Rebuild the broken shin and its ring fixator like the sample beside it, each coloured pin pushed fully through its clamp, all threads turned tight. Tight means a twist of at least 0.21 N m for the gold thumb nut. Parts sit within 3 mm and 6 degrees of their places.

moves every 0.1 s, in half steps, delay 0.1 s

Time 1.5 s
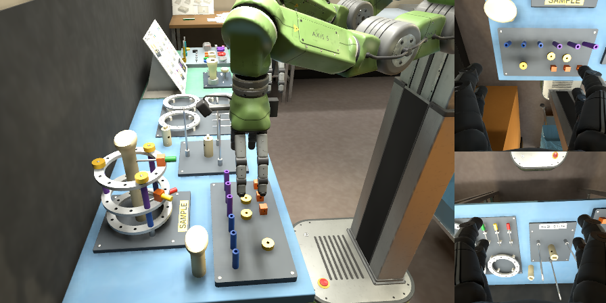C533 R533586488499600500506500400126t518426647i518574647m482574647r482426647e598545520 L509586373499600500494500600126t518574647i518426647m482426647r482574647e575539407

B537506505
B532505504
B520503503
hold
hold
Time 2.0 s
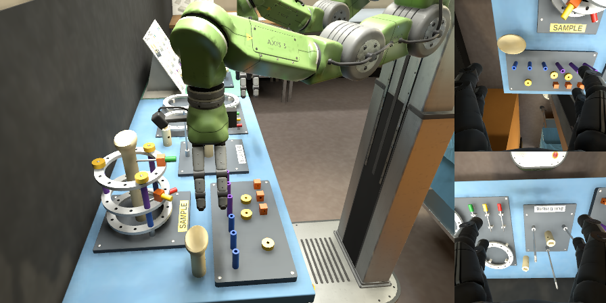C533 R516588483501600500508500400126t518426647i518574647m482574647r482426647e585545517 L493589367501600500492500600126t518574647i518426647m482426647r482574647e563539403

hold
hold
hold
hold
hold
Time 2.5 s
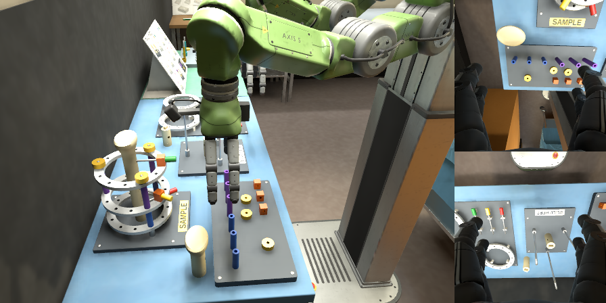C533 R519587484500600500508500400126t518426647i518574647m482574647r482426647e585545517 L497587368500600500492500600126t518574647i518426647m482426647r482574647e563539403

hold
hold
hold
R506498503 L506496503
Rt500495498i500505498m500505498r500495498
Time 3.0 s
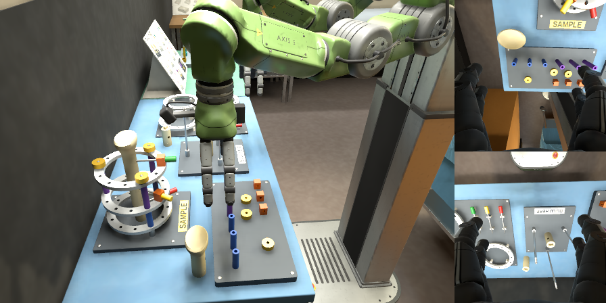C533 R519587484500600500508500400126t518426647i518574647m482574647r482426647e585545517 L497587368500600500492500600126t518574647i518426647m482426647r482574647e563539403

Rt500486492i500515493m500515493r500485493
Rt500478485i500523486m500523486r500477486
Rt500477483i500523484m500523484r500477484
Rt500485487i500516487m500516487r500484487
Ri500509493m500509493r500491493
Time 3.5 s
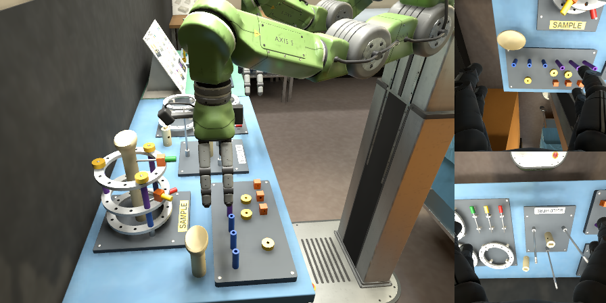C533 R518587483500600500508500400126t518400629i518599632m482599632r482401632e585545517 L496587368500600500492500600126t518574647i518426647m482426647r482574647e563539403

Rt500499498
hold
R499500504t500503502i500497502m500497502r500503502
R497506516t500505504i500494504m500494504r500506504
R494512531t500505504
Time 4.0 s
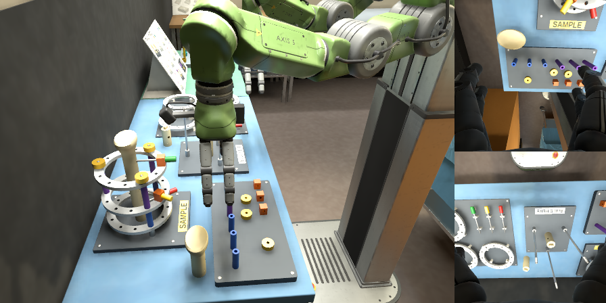C533 R518587485500600500508500400126t518401629i518600631m482600631r482400631e585546517 L496587368500600500492500600126t518574647i518426647m482426647r482574647e563539403

R489524559t500504503i500496502m500496502r500504502
R482534582t500505504i500493505m500493505r500507505
R477538595t500501501i500499500m500499500r500501500
R475538599t500504503i500494504m500494504r500506504
R475538599t500498499i500502498m500502498r500498498
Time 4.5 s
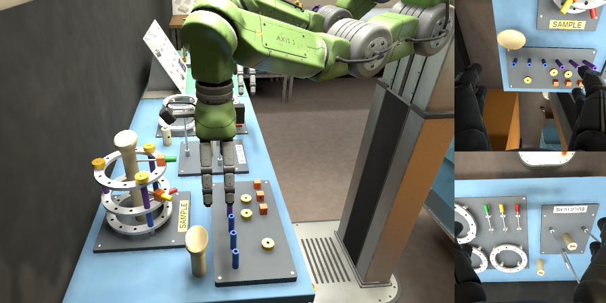C533 R513596504500600500508499400126t518407633i518593634m482593634r482407634e586552519 L496587368500600500492500600126t518574647i518426647m482426647r482574647e563539403

R473538599
R474538601
R474538601
R474538601
R475536599
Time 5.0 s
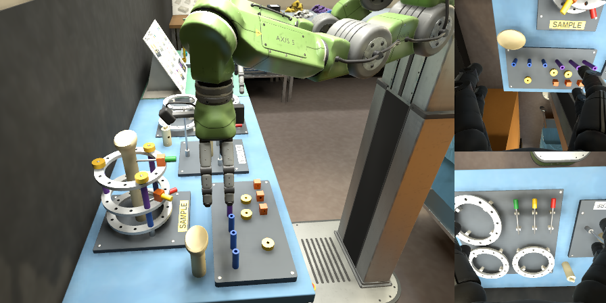C533 R506606530501600499508499400126t518405632i518595633m482595633r482405633e581557522 L496587368500600500492500600126t518574647i518426647m482426647r482574647e563539403

R475538599
R475540599
R475544597
R475548595
R477556585
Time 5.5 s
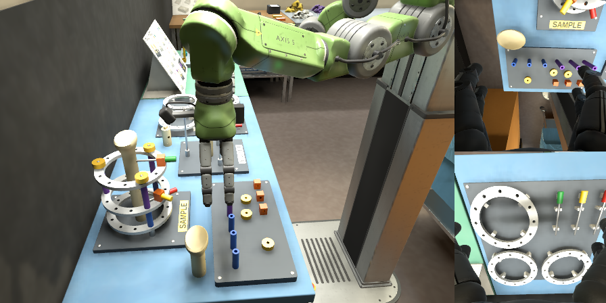C533 R499618555501600499508499400126t518405632i518595633m482595633r482405633e571561528 L496587368500600500492500600126t518574647i518426647m482426647r482574647e563539403

R482560572
R489554545
R494542519
R500522502e500516500 Le498498500
R500506498502500502500e502510498
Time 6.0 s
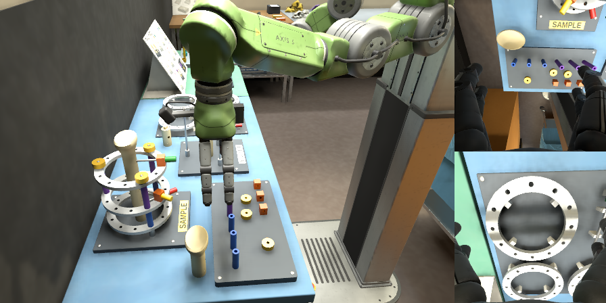C533 R496630565500600500508500400126t518405632i518595633m482595633r482405633e566563533 L496587368500600500492500600126t518574647i518426647m482426647r482574647e563539403

Re502504498
hold
R502502498
R498512498
R494526497
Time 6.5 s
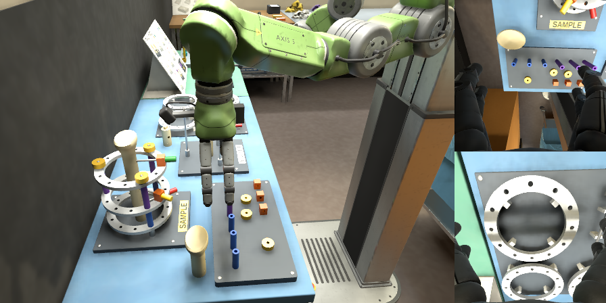C533 R495631565500600500508500400126t518405632i518595633m482595633r482405633e566564533 L496587368500600500492500600126t518574647i518426647m482426647r482574647e563539403

R496532497
R498530498t500504503i500497502m500497502r500503502
R500522498t500509507i500491506m500491506r500509506
R502510498t500513509i500488508m500488508r500512508
R502502500t500512508i500489507m500489507r500511507
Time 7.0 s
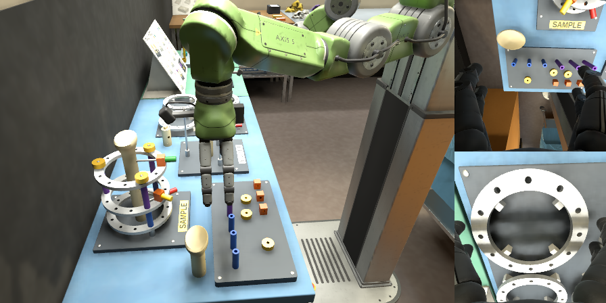C533 R495638564500600500508500400126t518413638i518588638m482588638r482412638e565565533 L496587368500600500492500600126t518574647i518426647m482426647r482574647e563539403

Rt500511507i500488508m500488508r500512508
Rt500500499i500497502m500497502r500503502
Rt500508502i500483506m500483506r500515505
R502498500t500518506i500468509m500468509r500531508 L502500502500502500500t500497500i500503500m500503500r500497500
R502484500t500524508i500461509m500462509r500539509 L507504507500512500500t500492500i500509500m500509500r500491500
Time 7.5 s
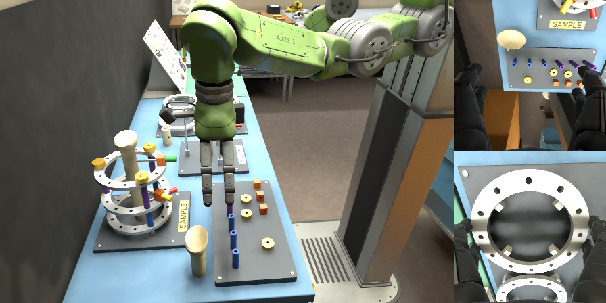C533 R495637564500600500508500400126t519418641i518581642m482581642r482418641e565565533 L496587368500600500493500600126t518573647i518427647m482427647r482573647e563539403

R502464500i500463508 L513508517500526502500t500488500i500512500m500512500r500488500
R501432496 L523516531500550502500t500489500i500511500m500511500r500489500
R502406490i500464508 L528524542501570504500t500492500i500511500m500511500r500489500
R500392480 L533530549501580504500t500494500i500511500m500511500r500489500e540542526
R500394467 L533530551502584502500t500495500i500511500m500511500r500489500e538544526
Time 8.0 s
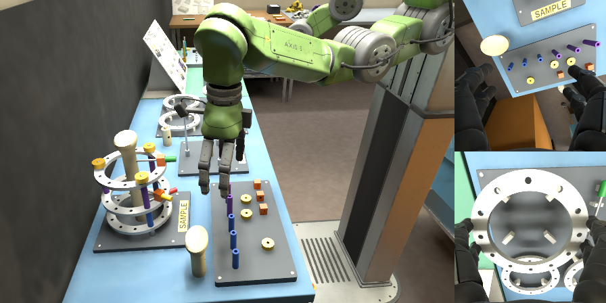C533 R494620562499600500507500400126t519419642i518581642m482581642r482418641e566561532 L501592377498600500539501592098t518558647i518444647m482444647r482556647e571546408

R497400451e496472487 L533530551502586502500t500495500i500511500m500511500r500489500
R494410436e495474483 L533530551504586503500t500493500i500511500m500511500r500489500
R493424419 L533530551504584501500t500492500i500511500m500511500r500489500
R491438409 L531528551504584501500t500491500i500512500m500512500r500488500
R493456399 L533530551504584501500t500491500i500512500m500512500r500488500
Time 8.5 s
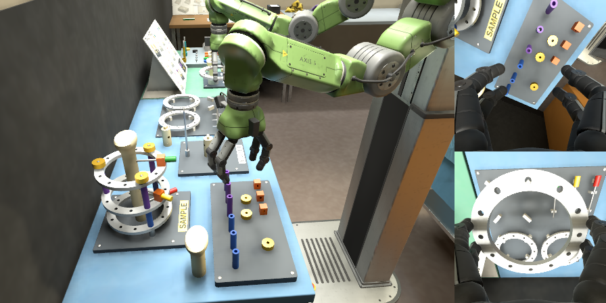C533 R493599545499600501507501400126t519419642i518581642m482581642r482418641e567554527 L509600390497600504592501539071t518547647i518460647m482460647r482540647e581555415

R492466393 L535528552504586501500t500491500i500512500m500512500r500488500
R493476389 L533528551504586499500t500492500i500512500m500512500r500488500
R491480388t499524507i500465508m500465508r500539509 L531528551504584499500t500489500i500511500m500511500r500489500e522522512
R491482388 L530530553504584499500t500488500i500506500m500506500r500494500e522526512
R491482390 L531530551504586499500t500488500i500504500m500504500r500496500
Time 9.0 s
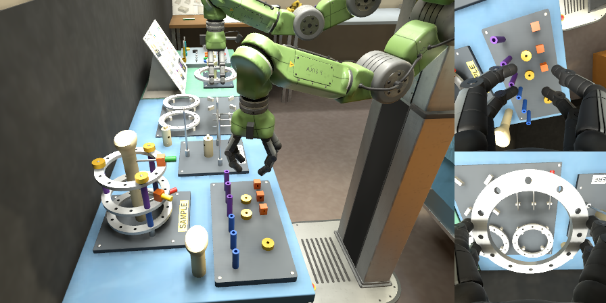C533 R491593517500600501507501400126t519419642i518581642m482581642r482419641e566550519 L517608404502600507594500465040t518532647i518476647m482476647r482524647e588561419

R491480390 L531532551505586497500t500497499i500506499m500506499r500494499
R493480391 L531534551503584496500t500488496i500520493m500520493r500480493
R493482389 L531536551503584496500t500495500i500500499m500500499r500500499
R493484391 L529540548503584496500t500492498i500507497m500507497r500493497
R491486390 L525544541503584496500t500501502i500489503m500489503r500511503
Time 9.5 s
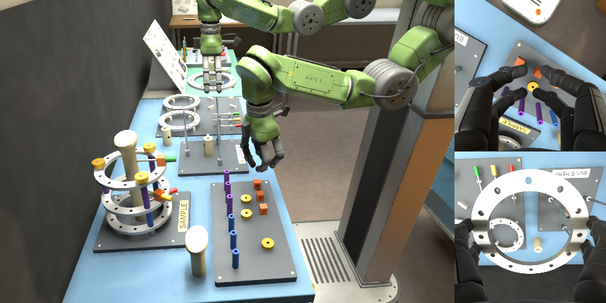C533 R488589488500600501508501400126t519419642i518581642m482581642r482419641e560544510 L524617417510599505543500410019t518520646i518485644m482485644r482515644e594566421

R491492390 L520548532501578496500
R492506395 L511542518500554498500
R494520407 L507534507500526498500i500497501m500497501r500503501
R497530442 L502518500500508500500
R500532478 L502506500
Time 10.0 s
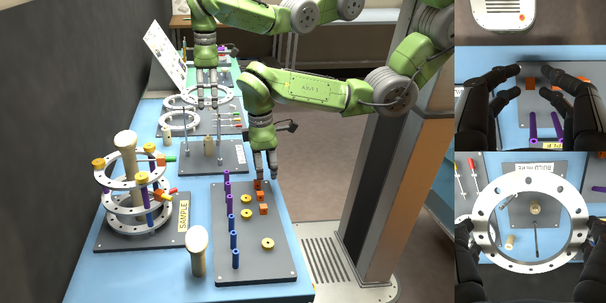C533 R486592464500600501508501400126t519419642i518581642m482581642r482419642e554542500 L527627421514599500503500400028t518522647i518478646m482478646r482522646e595570422

R502522498
hold
R501498504500500502500
hold
hold
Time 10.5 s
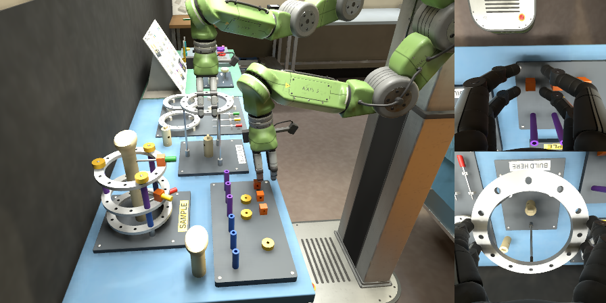C533 R486595464499600500508500400126t519419642i518581642m482581642r482419642e554543500 L527627421513599500504500400028t518522647i518478646m482478646r482522646e595570422

hold
R500502500
R500504500498500498500
R500506500t499525507m501466509
R502506500
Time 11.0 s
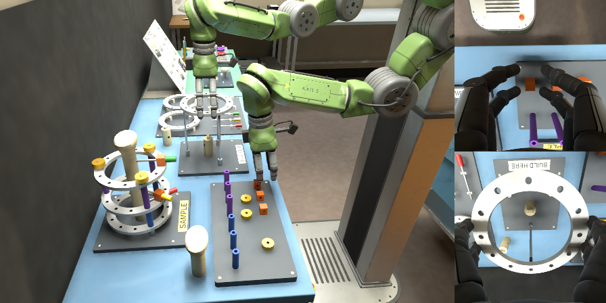C533 R486596463501600500508500400126t519419642i518581642m482581642r482419642e553544500 L527627421513599500504500400028t518522647i518478646m482478646r482522646e595570422

R502508500
R502506500
hold
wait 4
R504498503
hold
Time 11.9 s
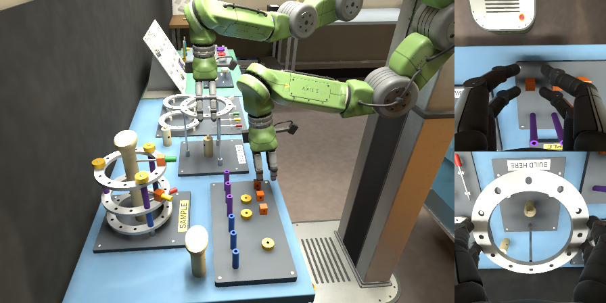C533 R486597463500600500508500400126t518419642i518581641m482581642r482419642e553544500 L527627421513599500504500400028t518522647i518478646m482478646r482522646e595570422

hold
hold
R502514500
R502534500
R502556502
R502570500
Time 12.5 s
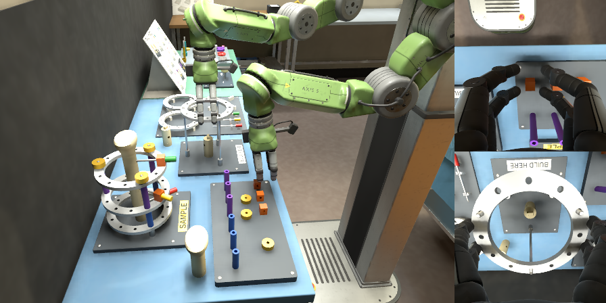C533 R486602463501600500508500400126t518419642i518581641m482581642r482419642e553547500 L527627421513599500504500400028t518522647i518478646m482478646r482522646e595570422

R502578502
R502580500
R502578502
R502578500
R502564500
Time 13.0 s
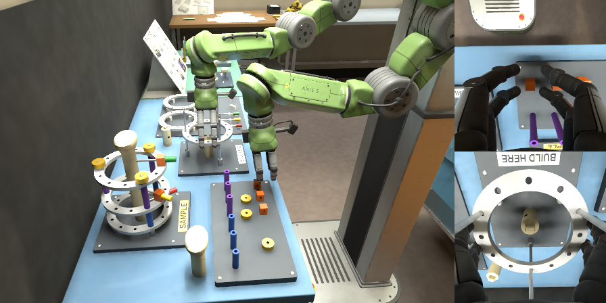C533 R486623463501600500508500400126t518419642i518581641m482581642r482419642e553553500 L527627421513599500504500400028t518522647i518478646m482478646r482522646e595570422

R502548500
R502532502
R502524502
R502512500
hold
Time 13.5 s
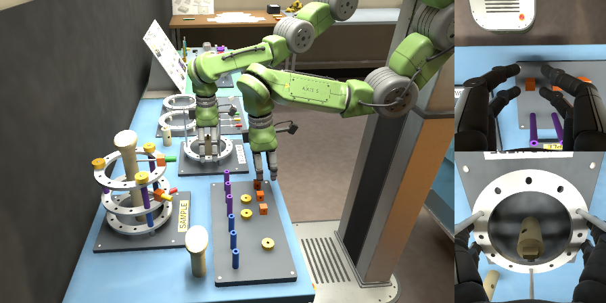C533 R486634464501600500508500400126t518419642i518581641m482581642r482419642e552555499 L527627421513599500504500400028t518522647i518478646m482478646r482522646e595570422

hold
hold
R502498502500500500500t500513505i500483506m500483506r500519507 L500512502500498500500
Rt499500500i500500501m500500501r500500501 L498524502502496498500
Rt500499499i500501499m500501499r500499499 L498530502502496498500
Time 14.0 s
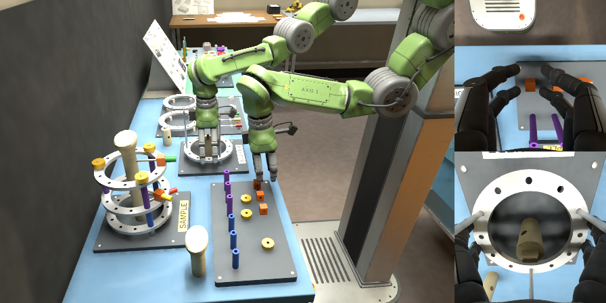C533 R486634463501600500508500400126t519419642i518583641m482582641r482418641e552555499 L526629421514599501505500400028t518522647i518478646m482478646r482522646e595570422

Rt500498499i500501499m500501499r500499499 L498528500t500497500i500502500m500502500r500498500
Rt500498498i500501498m500501498r500498498 L500518500t500495500i500505500m500505500r500495500
Rt500498498i500502498m500502498r500498498 L502510502t500495500
R502498500t500492494i500508494m500508495r500492494 Lt500495500i500505500m500505500r500495500
R502498500t500493496i500508496m500507496r500493496 Lt500495500i500505500m500505500r500495500
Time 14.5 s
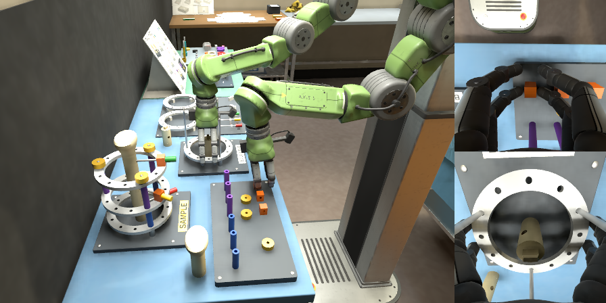C533 R486634463501600500508500400126t518414638i518586638m482586638r482414638e552555499 L526634421514599501506501400017t518516647i518483646m482483646r482517647e594571422

Ri500505497m500504497r500495497 L502498500t500495500i500505500m500505500r500495500
Ri500501500m500501499 Lt500495500i500505500m500505500r500500499
Lt500495500i500505500m500500499r500501500
Lt500495500i500505500
Lt500495500i500505500m500499500r500499500
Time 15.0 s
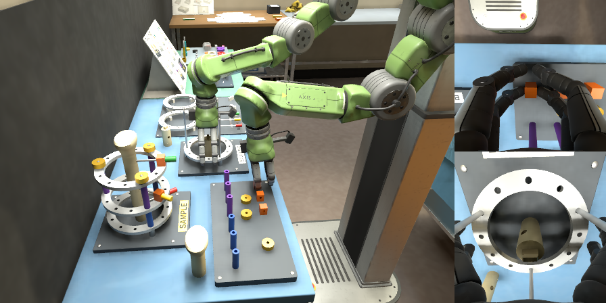C533 R486634463501600500508500400126t518409635i518591636m482590636r482409636e552555499 L526634421514599501506501400003t518508647i518490647m482485646r482518647e594571422

Lt500496500i500505500
Lt500499500i500503500
Lt500496498i500505498m500506498r500493498
Lt500492496i500512494m500513495r500486495
Lt500492496
Lt500498498i500503498m500504498r500496498
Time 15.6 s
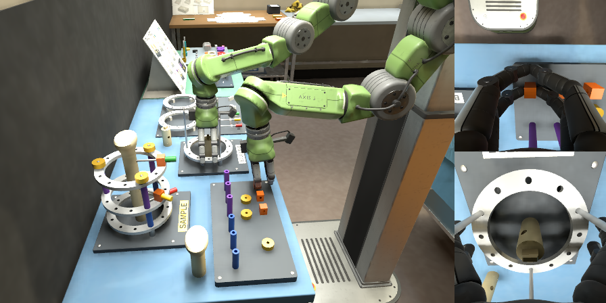C533 R486634463501600500508500400126t518409635i518591636m482590636r482409636e552555499 L526634421514599501506501400000t518505646i518494646m482485646r482515646e594571422

hold
hold
Lt500498499
L502496502
hold
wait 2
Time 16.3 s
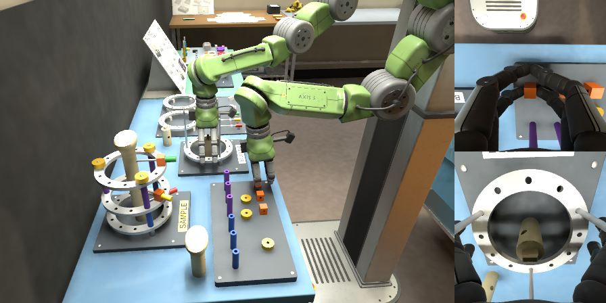C533 R486634463501600500508500400126t518409635i518591636m482590636r482409636e552555499 L526633422514599501506501400000t518506646i518493646m482485646r482516646e594571422

hold
R502482500
R502462500
R502432500e506492503 Le498498500
R504410503 L504496501
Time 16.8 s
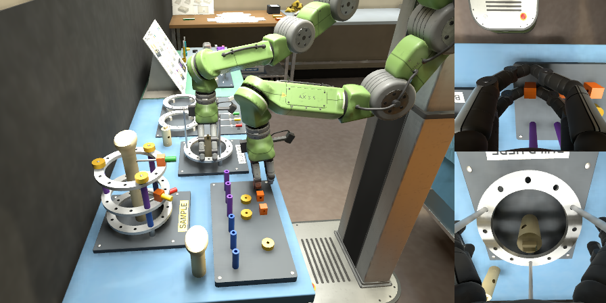C533 R486627463500600500508500400126t518409635i518591636m482590636r482409636e553555500 L526634421514599501506501400000t518506646i518493646m482485646r482516646e594571422

R502394502 L504482501
R502390502 L502464502500502502500
R502386500 L499434504500512502500e494490501
R503390507t500503502i500497502m500499501r500502501e493470497 L498410508500524500500e487482502
R504404529t500509506i500491506m500493505r500507505 L493396515500532500500
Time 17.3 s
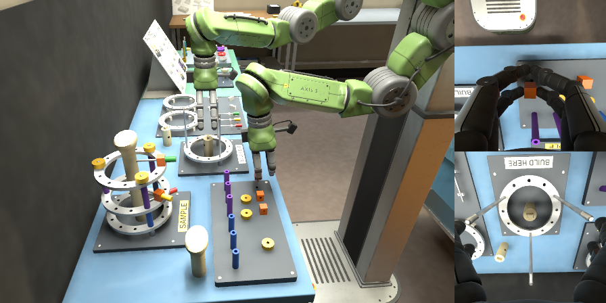C533 R486599464500600500508500400126t518409636i518590636m482590636r482410636e554547500 L526621422513599500498501400000t518506646i518493646m482485646r482516646e594568422

R505426556t500512509i500488509m500490508r500511508 L489396526500536500500
R510454583t500511507i500488507m500489507r500510507 L481400543500536500500
R512478604t500510506i500488506m500489507r500511507 L474410560500536498500
R513496613t500509503i500487504m500488505r500511505 L466432579498536498500
R511504612t500507502m500489503r500511503 L462452590500536498500
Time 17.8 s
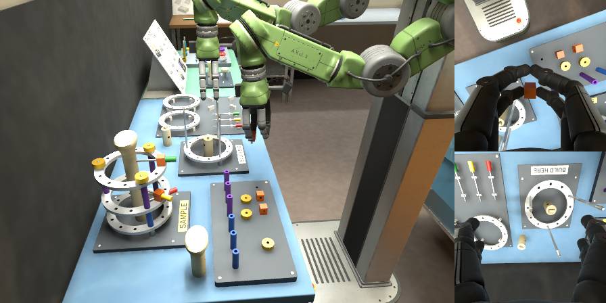C533 R488588485500600499508499400126t518426646i518574646m482576645r482424645e558545509 L520598434513599495466500406000t518506646i518493646m482485646r482516646e586554424

R511508612t500506501i500490501m500490502r500511502 L457474597502536500500
R511508610t500504500i500488500m500489500r500512500 L454492599502534500500
R511508610t500504500i500489500m500488500r500512500 L455512597502534500500
R512508608t500507500i500489500m500489500r500511500 L458530592502536502500
R512514608t500509500i500489500m500488500r500511500 L464554581502536502500
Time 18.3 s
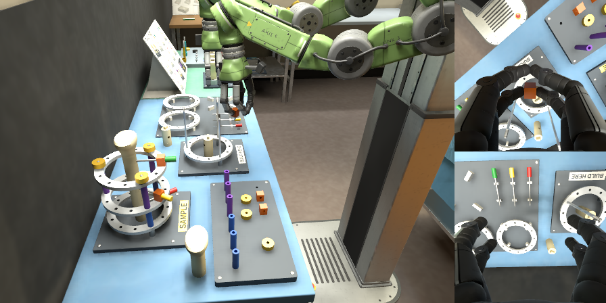C533 R490590513500600499508499400106t518435647i518557647m482558647r482442647e564548519 L508598459512599491438501421000t518506646i518493646m482485646r482516646e570552435

R512520606t500509500i500489500m500488500r500512500 L471574568502536502500
R513530602502500500500t500509500i500489500m500488500r500511500 L481590545502534502500
R512542596t500509500i500489500m500488500r500512500 L489594526504532503500
R510560583t500509500i500488500m500488500r500512500 L496576509504522503500
R509576569t500509500i500488500m500488500r500512500 L500552500502512502500
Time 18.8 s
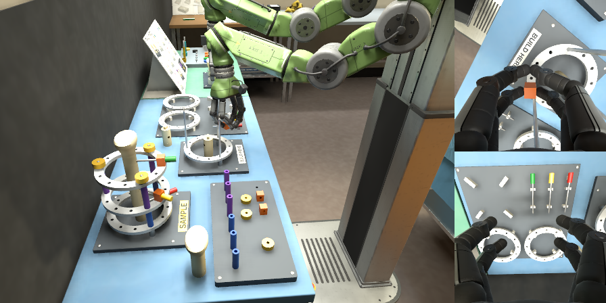C533 R492600540501600499508499400075t518449647i518540647m482541647r482459647e566554525 L503619470510599489419502441000t518506646i518493646m482485646r482516646e565561441

R507588548502500502500t500509500i500488500m500488500r500512500 L501526496
R504592529t500510500i500488500m500488500r500512500 L501510496502502502500
R502574511t500509500i500488500m500488500r500512500
R502550500t500511500i500494500m500494500r500506500 L503498496
R501522496t500512500i500494500m500495500r500506500
